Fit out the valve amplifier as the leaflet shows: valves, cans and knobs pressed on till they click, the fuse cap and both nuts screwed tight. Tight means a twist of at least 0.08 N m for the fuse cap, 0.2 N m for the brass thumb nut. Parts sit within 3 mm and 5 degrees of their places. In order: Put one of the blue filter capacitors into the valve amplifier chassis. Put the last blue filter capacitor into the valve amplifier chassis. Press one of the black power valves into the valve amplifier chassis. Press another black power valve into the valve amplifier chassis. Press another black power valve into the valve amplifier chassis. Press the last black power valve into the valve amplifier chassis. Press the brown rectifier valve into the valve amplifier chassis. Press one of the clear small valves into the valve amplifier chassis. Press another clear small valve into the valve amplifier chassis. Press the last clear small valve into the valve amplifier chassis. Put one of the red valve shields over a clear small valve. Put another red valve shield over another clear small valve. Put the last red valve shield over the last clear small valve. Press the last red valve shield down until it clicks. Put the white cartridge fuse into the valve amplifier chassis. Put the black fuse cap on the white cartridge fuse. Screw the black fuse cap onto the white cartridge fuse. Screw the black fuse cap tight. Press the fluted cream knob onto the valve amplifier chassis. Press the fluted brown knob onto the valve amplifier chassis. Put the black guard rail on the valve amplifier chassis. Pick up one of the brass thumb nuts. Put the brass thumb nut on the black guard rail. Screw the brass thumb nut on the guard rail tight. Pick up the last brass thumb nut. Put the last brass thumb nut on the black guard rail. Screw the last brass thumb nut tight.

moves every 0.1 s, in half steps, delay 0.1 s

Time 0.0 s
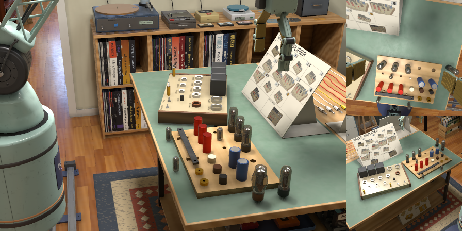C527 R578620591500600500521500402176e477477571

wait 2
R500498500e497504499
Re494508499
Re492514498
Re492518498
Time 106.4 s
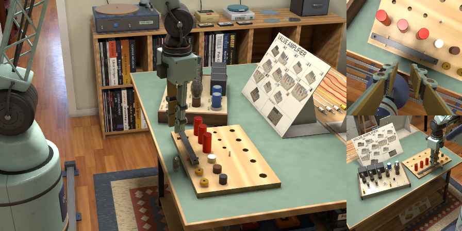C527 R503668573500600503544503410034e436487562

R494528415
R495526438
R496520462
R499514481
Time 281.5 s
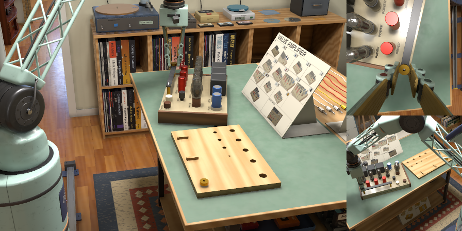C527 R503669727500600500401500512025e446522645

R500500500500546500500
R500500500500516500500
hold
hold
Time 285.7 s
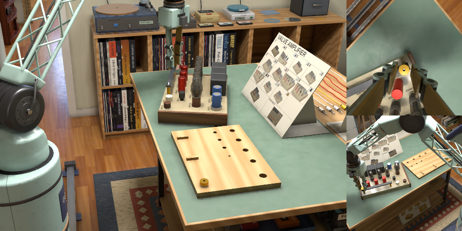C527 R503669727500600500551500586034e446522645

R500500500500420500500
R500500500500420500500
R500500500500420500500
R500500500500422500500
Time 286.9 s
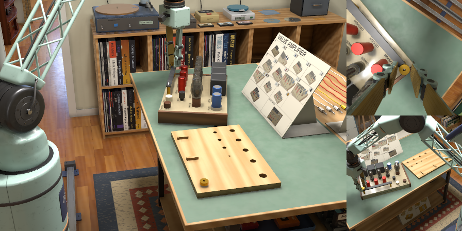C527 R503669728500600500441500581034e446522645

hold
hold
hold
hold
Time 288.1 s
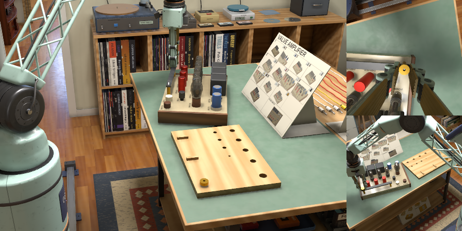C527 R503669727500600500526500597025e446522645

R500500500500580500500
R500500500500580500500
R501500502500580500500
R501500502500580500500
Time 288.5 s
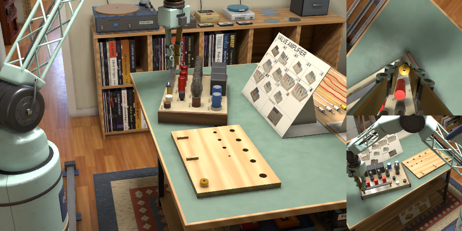C527 R503669727500600500581500559025e446522645

R501500502500580500500
R501500502500580500500
R501500502500580500500
R501500502500580500500
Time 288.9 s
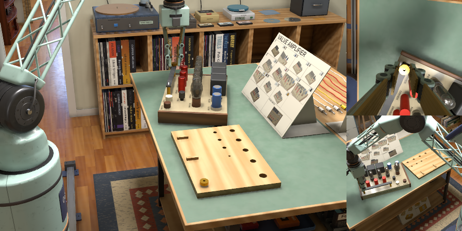C527 R503669727500600500600500502025e446522645

R501500502500580500500
R501500502500578500500
R501500502500580500500
R501500502500580500500
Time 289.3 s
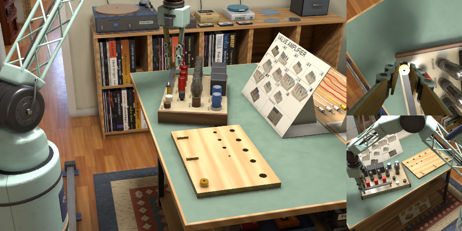C527 R503669727500600500588500452025e446522645

R501500502500580500500
R501500502500580500500
R501500502500580500500
R501500502500580500500
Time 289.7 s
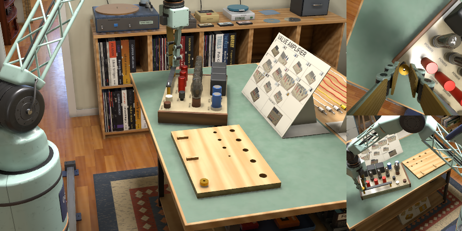C527 R503669727500600500537500407025e446522645

R501500502500580500500
R503500501500580500500
R503500501500580500500
R501500502500580500500
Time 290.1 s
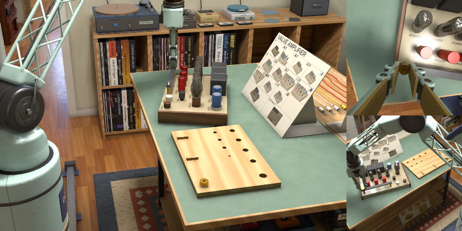C527 R503669727500600500478500403025e446522645

R501500502500580500500
R501500502500580500500
R502500499500580500500
R502500499500580500500
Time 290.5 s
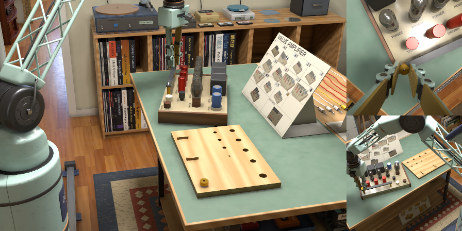C527 R503669727500600500431500427025e446522645

R502500499500580500500
R500500500500580500500
R500500500500580500500
R500500500500580500500
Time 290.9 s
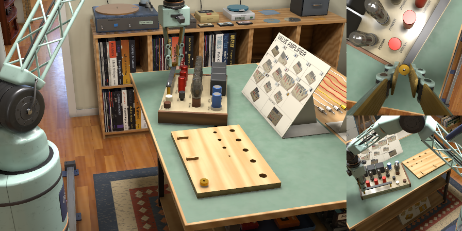C527 R503669727500600500401500487025e446522645

R502500499500580500500
R500500500500576500500
R500500500500550500500
hold
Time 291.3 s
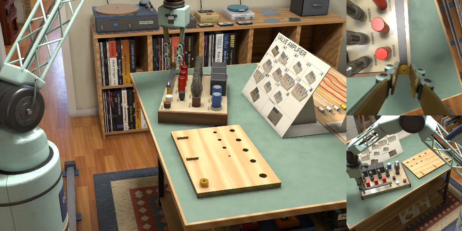C527 R503669727500600500407500535025e446522645

hold
hold
R500500500500500500510
R500500500500500500509
hold
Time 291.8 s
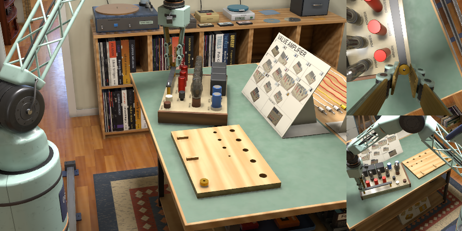C527 R503669727500600500408500538025e446523645

hold
R500500500500484500500
R500500500500454500500
R500500500500430500500
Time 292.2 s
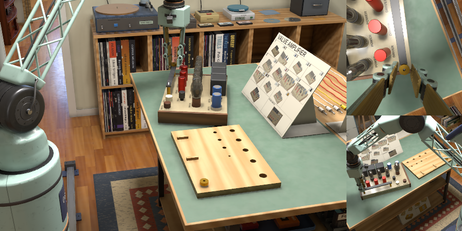C527 R503669727500600500405500530034e446523645

R500500500500420500500
R500500500500418500500
R500500500500420500500
R500500500500420500500
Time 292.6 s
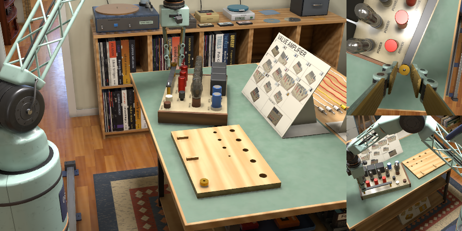C527 R503669727500600500404500471034e446522645

R500500500500420500500
R500500500500420500500
R500500500500422500500
R500500500500422500500
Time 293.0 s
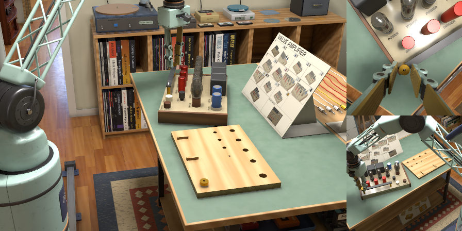C527 R503669727500600500432500426034e446522645

R500500500500420500500
R500500500500420500500
R500500500498422501500
R500500500498422501500
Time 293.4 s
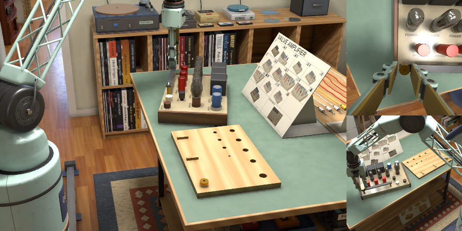C527 R503669727500600500493500400034e446522645

R500500500500420500500
R500500500500420500500
R500500500500420500500
R500500500500420500500
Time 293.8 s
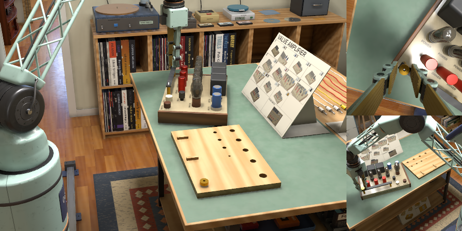C527 R503669727500600500551500414034e446523645

R500498500500422500500
R500500500500422500500
R500502500500420500500
R500500500500420500500
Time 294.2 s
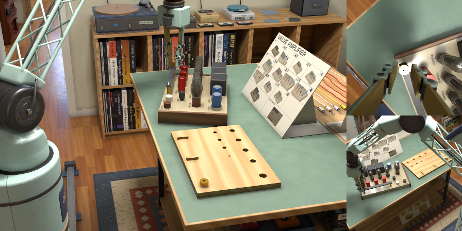C527 R503669727500600500591500458034e446522645

R500500500500420500500
R500500500500428500500
R500500500500458500500
hold
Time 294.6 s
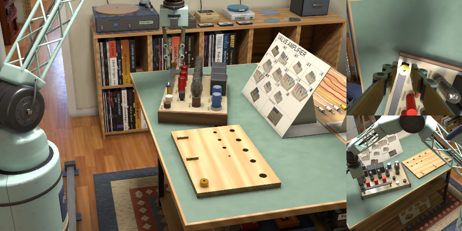C527 R503669727500600500599500512034e446522645

hold
R500500500500500500466
hold
hold
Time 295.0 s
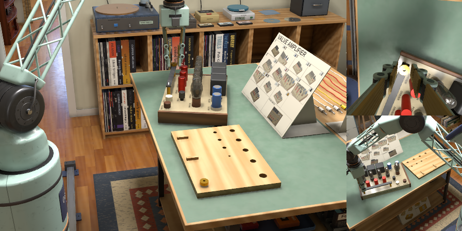C527 R503669727500600500599500514026e446522645

hold
hold
hold
R500500500500508500500
R500500500500538500500
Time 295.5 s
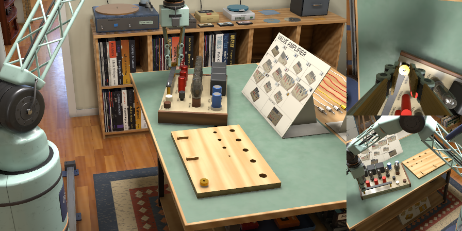C527 R503669727500600500599500513025e446522645

R500500500500568500500
R500500500500580500500
R500500500500582500500
R500500500500582500500
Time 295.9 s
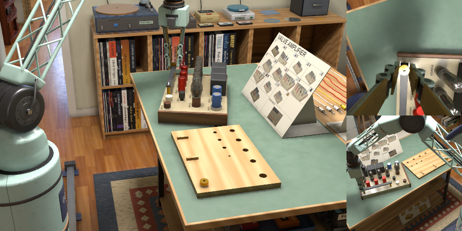C527 R503669727500600500596500472025e446523645

R500500500500580500500
R500500500500580500500
R500500500500582500500
R500500500500582500500
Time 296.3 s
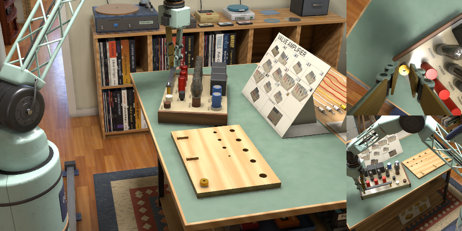C527 R503669727500600500556500417025e446523645

R500500500500582500500
R500500500500582500500
R500500500500582500500
R500500500500582500500
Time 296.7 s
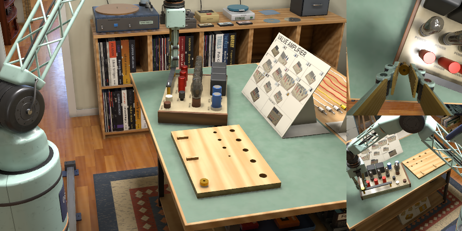C527 R503669727500600500505500400025e446523645

R500500500500582500500
R500500500500582500500
R500500500500582500500
R500500500500584500500
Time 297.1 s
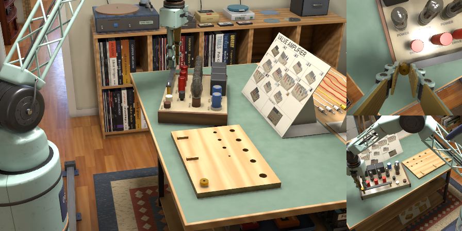C527 R503669727500600500441500419026e446523645

R500500500500586500500
R501500502500580500500
R501498502500552500500
hold
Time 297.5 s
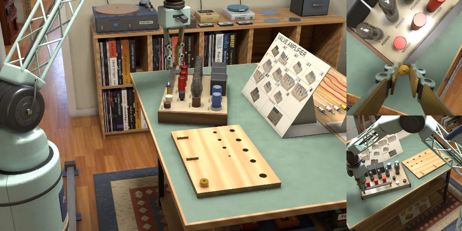C527 R503670727500600500406500465026e446523645

hold
hold
R500500500500502500510
R500500500500502500508
hold
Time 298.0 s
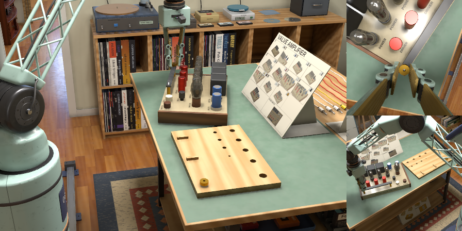C527 R503670727500600500405500469028e446523645

hold
hold
hold
R500494500
R500484500
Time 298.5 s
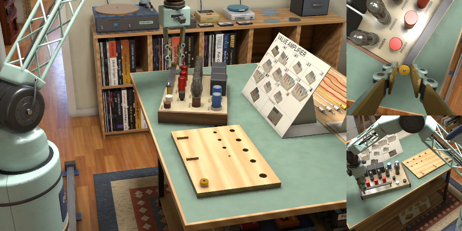C527 R503669727500600500405500469034e446523645

R501464497
R502440492
R502424474500498500500
R504416452500494500500
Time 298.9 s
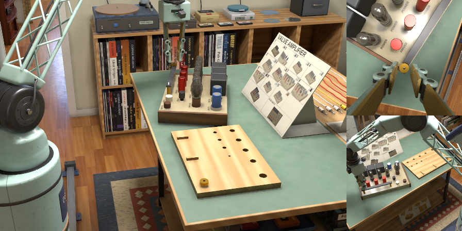C527 R503660726500600500405500469034e443517639

R507424428500488500500
R511440411498482501500
R512462399497476502500
R512478391497472502500
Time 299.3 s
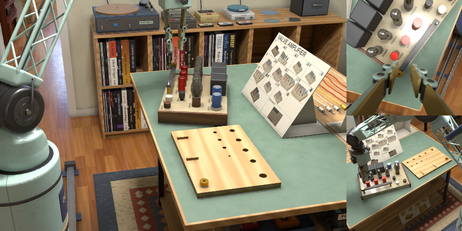C527 R505645710501600501409501459034e439506624

R511490387497472502500
R513498386496472501500
R514504387496470501500
R513508386496470501500
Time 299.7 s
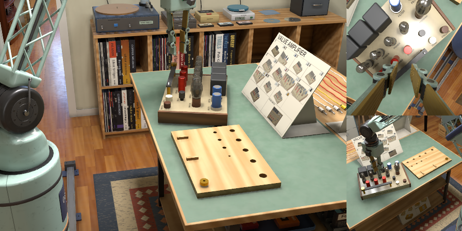C527 R507643686500600502419501441034e437498609

R513508386496470501500
R511508387496470501500
R512508389496470501500
R513510386494472499500
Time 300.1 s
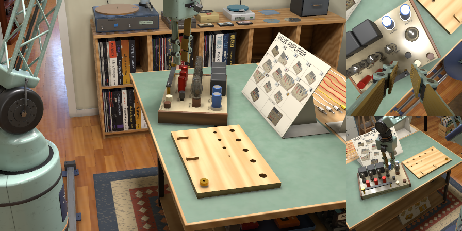C527 R510644665500600502433501426034e436494599

R513508386494472499500
R513508386496470501500
R514508387496470501505
R511508387494470499500
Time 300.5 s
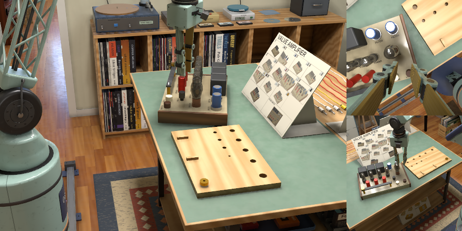C527 R512646641500600502451501413034e434490587

R511508387494470499500
R511510387494470499500
R514510387496472501500
R511508387494472499500
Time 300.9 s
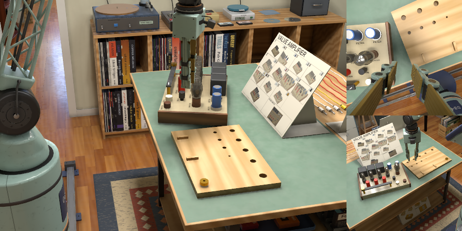C527 R515648613500600502474502403039e433487574

R513508386494470499500
R511508387494470499500
R514508387494472499500
R513510386494470499500
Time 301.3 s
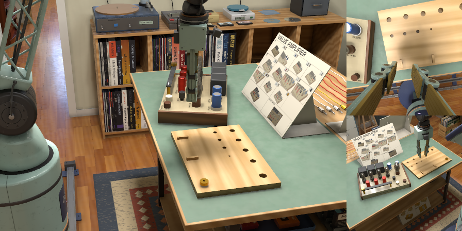C527 R518650589500600502496502400039e432486564

R513510386494470499500
R513510386494470499500
R514512387494472499500
R514520387493472500500
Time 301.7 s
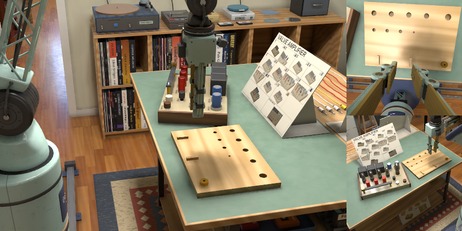C527 R520651565500600503518503402039e435487555

R512530389493472500500
R511542394494472499500
R510556402493476497500
R510572417492482498500
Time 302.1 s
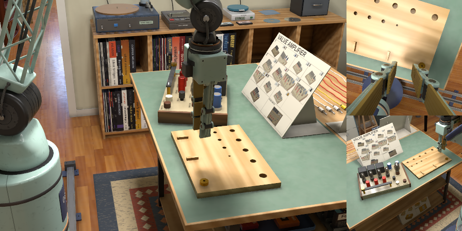C527 R523658542500600503538503408039e443490546

R507582435493488500500
R506586458494494499500
R503572479
R502550492
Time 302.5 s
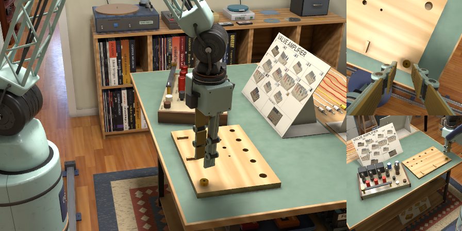C527 R524675530499600502545502411039e457497540

R499528498
R500512500
hold
R500500500
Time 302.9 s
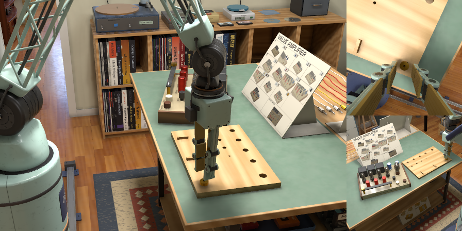C527 R524681530500600500545500411039e459498540

hold
R500506500
R500516500
R500526500
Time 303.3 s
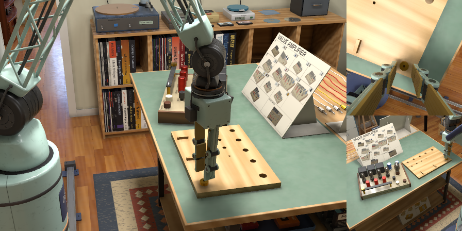C527 R524681530500600500545500411039e460498540

R500532500
R500530500
R500524500
R500514500
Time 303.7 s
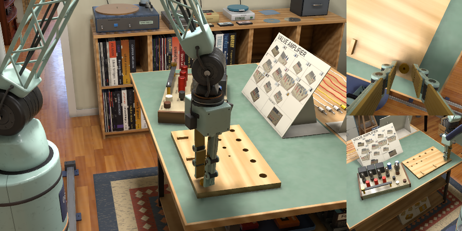C527 R524688530500600500545500411039e466502539

hold
hold
R500500500500500500461
hold
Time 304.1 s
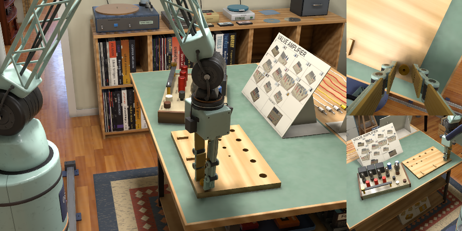C527 R524689530500600500545500411039e466502539

hold
hold
hold
hold
hold
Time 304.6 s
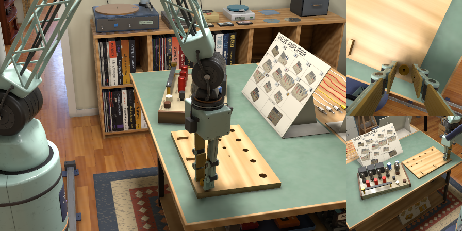C527 R524689530500600500545500411032e466502539

hold
hold
hold
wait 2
R500490500
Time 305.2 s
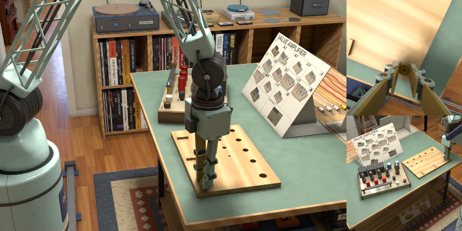C527 R524689530500600500545500411025e466502539

R498480504
R494474521500498500500
R493476540500496500500
R489478567500490500500
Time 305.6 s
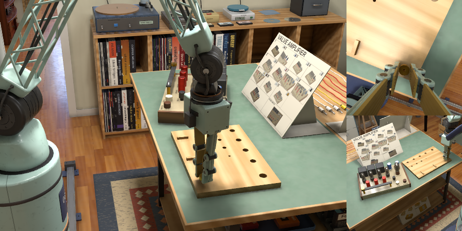C527 R523685534500600500546500411025e462499542

R485480586500482500500
R482480596501472502500
R481482594504466502500
R483484593504464502500
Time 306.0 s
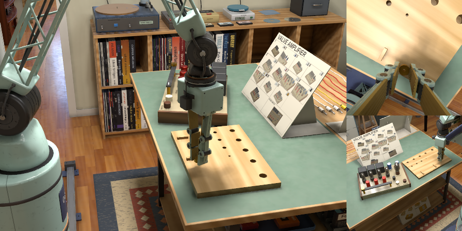C527 R520680554501600498562498422025e456496554

R483484590506464501500
R484484592506464501500
R483484590507464503500
R483484593504464502500
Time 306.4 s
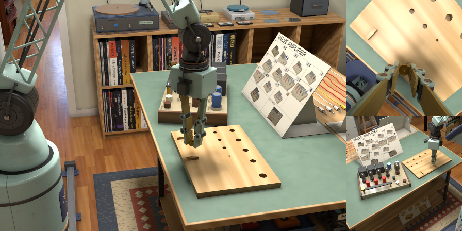C527 R516677573501600498581498441025e451494564

R484484592504462502500
R484484592504462502500
R483484590505464504500
R483486593507464503500
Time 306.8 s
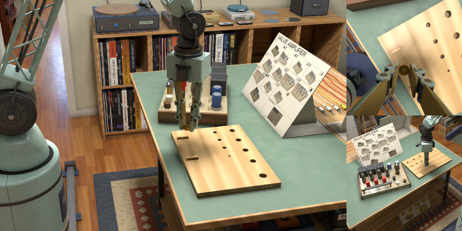C527 R512673593500600498594499465025e447493574

R483486593506464501500
R484484592506464501500
R484484592504464502500
R483484590504464502500
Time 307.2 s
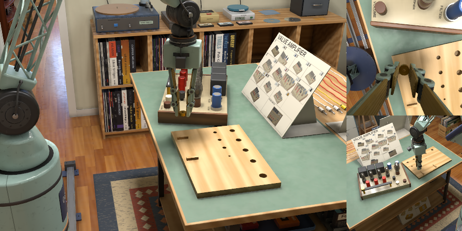C527 R509670610501600498599499488025e443492580

R484486592504464502500
R484486592504464502500
R484486595504462502500
R481484591505462504500
